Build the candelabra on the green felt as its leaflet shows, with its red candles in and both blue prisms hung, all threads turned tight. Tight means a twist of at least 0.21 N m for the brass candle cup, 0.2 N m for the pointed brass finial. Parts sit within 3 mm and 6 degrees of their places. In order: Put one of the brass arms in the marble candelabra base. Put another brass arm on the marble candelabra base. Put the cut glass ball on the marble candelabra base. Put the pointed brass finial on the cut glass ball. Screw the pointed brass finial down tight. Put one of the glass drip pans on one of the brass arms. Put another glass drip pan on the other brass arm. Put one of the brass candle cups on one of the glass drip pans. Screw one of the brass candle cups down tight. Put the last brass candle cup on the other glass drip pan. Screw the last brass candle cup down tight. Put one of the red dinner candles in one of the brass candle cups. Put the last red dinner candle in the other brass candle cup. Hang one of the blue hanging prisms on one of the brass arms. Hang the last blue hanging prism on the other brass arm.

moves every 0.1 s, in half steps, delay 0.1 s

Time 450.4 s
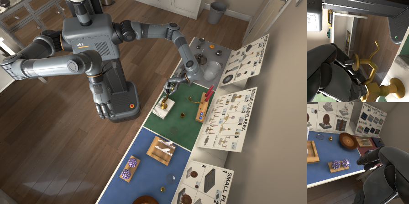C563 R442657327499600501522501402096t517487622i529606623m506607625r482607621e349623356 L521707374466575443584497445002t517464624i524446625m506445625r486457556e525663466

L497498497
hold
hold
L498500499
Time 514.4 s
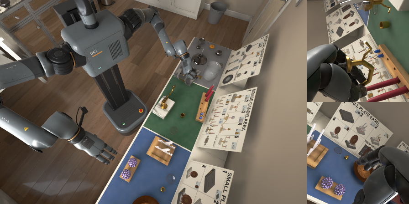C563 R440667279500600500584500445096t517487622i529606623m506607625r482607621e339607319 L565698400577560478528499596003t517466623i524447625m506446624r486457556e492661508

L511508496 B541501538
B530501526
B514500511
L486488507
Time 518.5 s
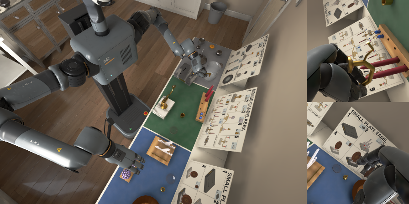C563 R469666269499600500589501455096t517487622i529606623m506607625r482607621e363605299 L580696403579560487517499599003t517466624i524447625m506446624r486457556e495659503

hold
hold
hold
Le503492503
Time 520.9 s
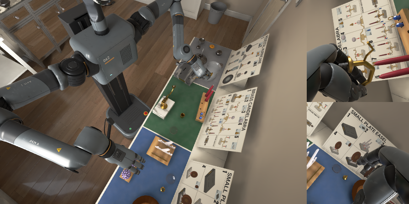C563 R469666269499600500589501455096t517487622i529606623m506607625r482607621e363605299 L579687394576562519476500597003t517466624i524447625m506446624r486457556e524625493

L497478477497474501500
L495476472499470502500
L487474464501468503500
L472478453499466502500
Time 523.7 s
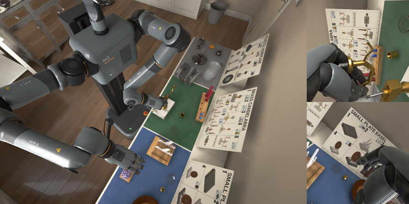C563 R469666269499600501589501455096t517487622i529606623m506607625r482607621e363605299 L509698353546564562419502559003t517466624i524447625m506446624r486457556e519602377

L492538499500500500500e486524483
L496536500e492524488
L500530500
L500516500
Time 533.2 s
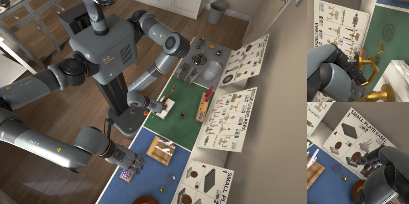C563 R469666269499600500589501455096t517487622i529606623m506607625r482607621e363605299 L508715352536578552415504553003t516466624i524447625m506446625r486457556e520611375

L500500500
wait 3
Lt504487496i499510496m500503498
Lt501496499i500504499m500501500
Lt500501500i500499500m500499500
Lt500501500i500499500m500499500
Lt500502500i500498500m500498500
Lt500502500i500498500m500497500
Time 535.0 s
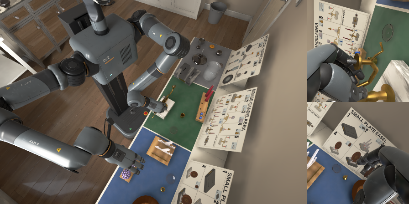C563 R469666269499600501589501455096t517487622i529606623m506607625r482607621e363605299 L508715352536578551415504553013t517468624i525438624m506439625r487460566e520611375

L494488493t500505500i500495500m500494500
L487476484t500511500i501489500m500489500
L481462474t500516500i501485500m500484500
L478454471501500498500t500518500i502483500m500483500
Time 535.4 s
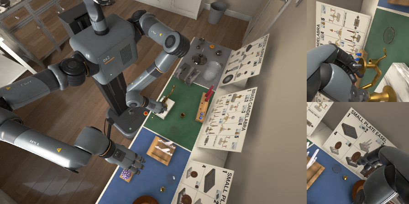C563 R469666269499600500589501455096t517487622i529606623m506607625r482607621e363605299 L506711350536578551415504553027t517475624i526431625m506431625r487460566e519609375

L480448472t500514500i501487500m500486500
L488448477500498500500i501492500m500492500e480456502
L523458503497494501500e492438518
L559468530494492499500e525446539
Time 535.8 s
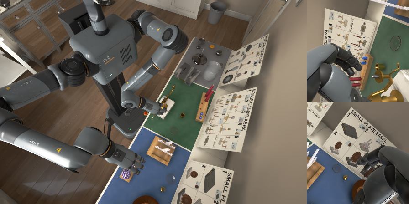C563 R469666269499600501589501455096t517487622i529606623m506607625r482607621e363605299 L503700344536578551415505552059t517491624i527416625m506415625r487460566e516603375

L582472546493490501500e549456558
L593474551493488501500e554458571
L595472552491486501500e560470582
L593472551491486501500e559476591
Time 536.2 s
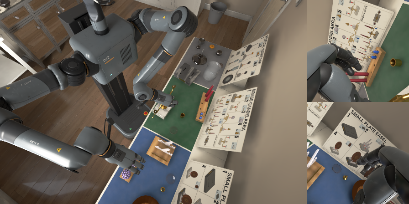C563 R469666269499600501589501455096t517487622i529606623m506607625r482607621e363605299 L521694354531581549411507545060t517492624i527415625m506415625r487460566e524592387

L593472553492486499500
L593472553492488499500
L592472555491488501500
L590476554491486501500e541506613
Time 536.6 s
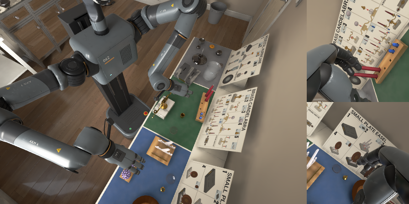C563 R469666269499600501589501455096t517487622i529606623m506607625r482607621e363605299 L541688366526585547407509535060t517492624i527415625m506415625r487460566e535587407

L589482558491486501500e547536624
L589486562489484500500e540552635
L586492567489484500500e526558633
L585496571489484500500e507552625
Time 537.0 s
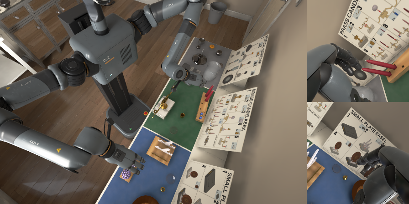C563 R469666269499600501589501455096t517487622i529606623m506607625r482607621e363605299 L560685379520588542403511523060t517492624i527415625m506415625r487460566e544592435

L585498571489482500500e493544612
L583498570487482499500
L583498570487482501500
L583498570488484502500
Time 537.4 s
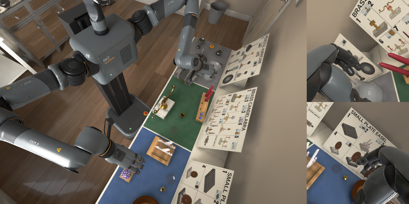C563 R469666269499600501589501455096t517487622i529606623m506607625r482607621e363605299 L578685395515592537401512510060t517492624i527415625m506415625r487460566e543602459

L583498570489484500500
L585498571487482499500
L585498571487482501500
L582500572488484502500
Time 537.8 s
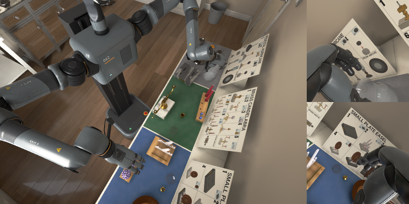C563 R469666269499600501589501455096t517487622i529606623m506607625r482607621e363605299 L596684411509595530401511495060t517492624i527415625m506415625r487460566e537605472

L583498570489484500500
L582500572487482499500
L580510571487482501500
L575524574487484501500
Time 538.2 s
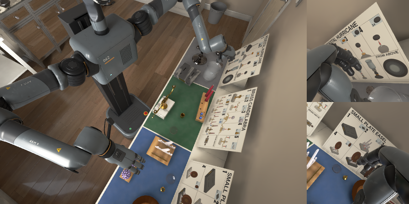C563 R469666269499600501589501455096t517487622i529606623m506607625r482607621e363605299 L614685427505597522402509481060t517492624i527415625m506415625r487460566e534607478

L565542571487484499500
L555558569489484500500
L545572567488484502500
L540578565489484500500
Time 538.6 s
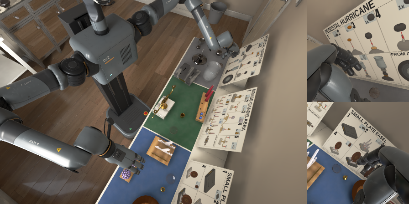C563 R469666269499600500589501455096t517487622i529606623m506607625r482607621e363605299 L627695443502599514405506469060t517492624i527415625m506415625r487460566e536608476

L536582563489484500500
L535584561489486500500
L533582560489486500500
L531578555489486500500
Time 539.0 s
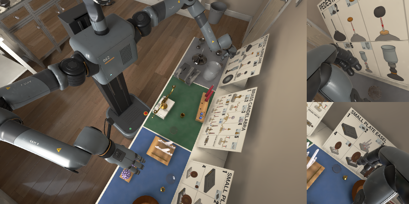C563 R469666269499600500589501455096t517487622i529606623m506607625r482607621e363605299 L635712457500600506409503458060t517492624i527415625m506415625r487460566e541614471

L521570542491490501500
L512562527496494500500
L506550511498496499500
L501536503
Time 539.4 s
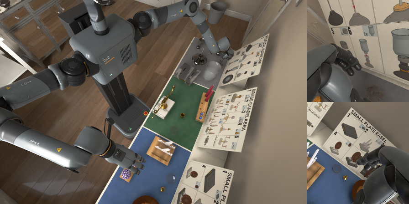C563 R469666269499600500589501455096t517487622i529606623m506607625r482607621e363605299 L640726466500600501412500452060t517492624i527415625m506415625r487460566e545623465

L500518500
hold
hold
hold
L498510499
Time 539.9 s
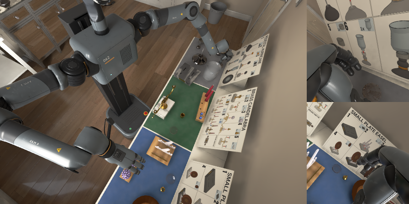C563 R469666269499600500589501455096t517487622i529606623m506607625r482607621e363605299 L640729466500600501413501451060t517492624i527415625m506415625r487460566e546627463

L497520501
L496530500498498499500
L496538500
L496542500
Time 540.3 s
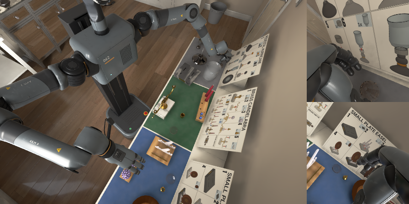C563 R469666269499600501589501455096t517487622i529606623m506607625r482607621e363605299 L639733466500600501413501451060t517492624i527415625m506415625r487460566e547629462

L498538499
L501530498
L500520500
L499510502
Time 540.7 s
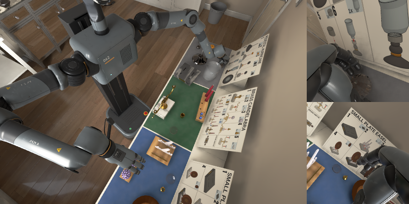C563 R469666269499600500589501455096t517487622i529606623m506607625r482607621e363605299 L639741466500600500413501451060t517492624i527415625m506415625r487460566e547636460

hold
hold
hold
Lt500496500i500505500m500505500
hold
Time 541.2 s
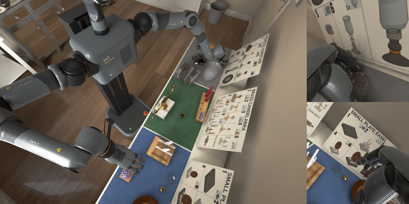C563 R469666269499600500589501455096t517487622i529606623m506607625r482607621e363605299 L639742466501600500413501451060t517492624i527415625m506415625r487460566e547637459

Lt500496500i500505500m500505500
Lt500496500i500505500m500505500
Li500505500m500505500
Lt500496500i500505500m500505500
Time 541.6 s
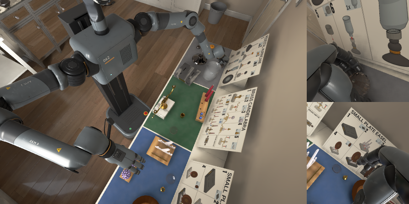C563 R469666269499600500589501455096t517487622i529606623m506607625r482607621e363605299 L639742466501600500413501451050t517487624i526421625m506421625r487460566e547637459

Lt500496500i500505500m500505500
Lt500496500i500505500m500505500
Lt500495500i500505500m500505500
Lt500495500i500505500m500505500
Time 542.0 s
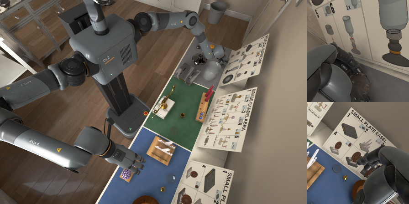C563 R469666269499600500589501455096t517487622i529606623m506607625r482607621e363605299 L639742466501600500413501451039t517483624i526427625m506427625r487460566e547637459

Lt500498500i500501500m500501500
Lt500494499i500502500m500502499r500500499
Lt501490498i500504499m500504498r500500497
Lt501489498i500505499m500505498
Lt501488498i499507498m500507498r500500497
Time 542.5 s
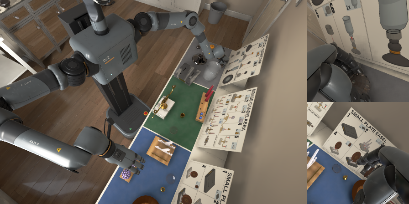C563 R469666269499600500589501455096t517487622i529606623m506607625r482607621e363605299 L639742466501600500413501451036t517481624i526429625m506429625r487460565e547637459

Lr500500497
Lr500500497
Lr500500497
hold
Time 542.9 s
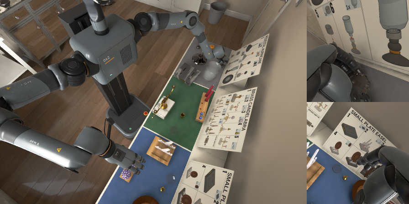C563 R469666269499600500589501455096t517487622i529606623m506607625r482607621e363605299 L639742466501600500413501451035t517481624i526430624m506430624r487460561e547637459

Lr500499497
L500496500
L500482500
L501468498r500499499
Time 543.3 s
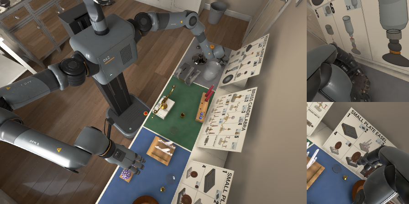C563 R469666269499600500589501455096t517487622i529606623m506607625r482607621e363605299 L639742466501600500413501451035t517481624i526430624m506430624r487459558e547637459

L498454495500506500500
L493446491499512502500
L489442485500520500500r500499499
L486444477500528500500
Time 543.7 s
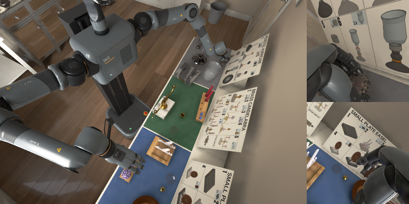C563 R469666269499600501589501455096t517487622i529606623m506607625r482607621e363605299 L638732464500600500410500456035t517481624i526430624m506430624r487458557e546629464

L484440471499534502500
L483436469499538502500
L482434466500538500500
L481434468500538500500
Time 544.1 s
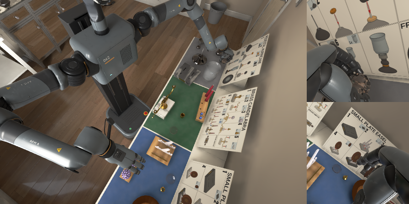C563 R469666269499600501589501455096t517487622i529606623m506607625r482607621e363605299 L635719458500600501402500481035t517481624i526430624m506430624r486457556e541619472

L481434468499538502500
L481434468499538502500
L479434467499538502500
L479434467499538502500
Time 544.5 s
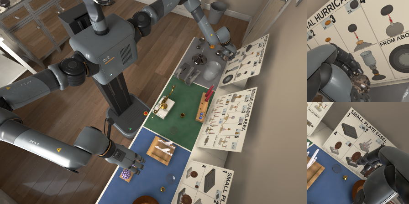C563 R469666269499600501589501455096t517487622i529606623m506607625r482607621e363605299 L631705451500600501400500509035t517481624i526430624m506430624r486457556e535612479

L479436467499538502500
L479440467499538502500
L475450467501538503500
L471460466501538503500
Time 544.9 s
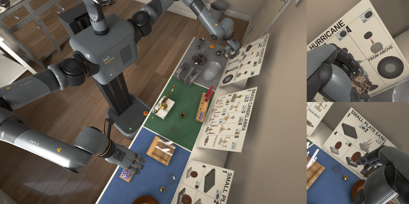C563 R469666269499600500589501455096t517487622i529606623m506607625r482607621e363605299 L627691443500600500407500537035t517481624i526430624m506430624r486457556e529608484

L467472466499538502500
L463484469499538502500
L459492469499538502500
L458496467499538502500
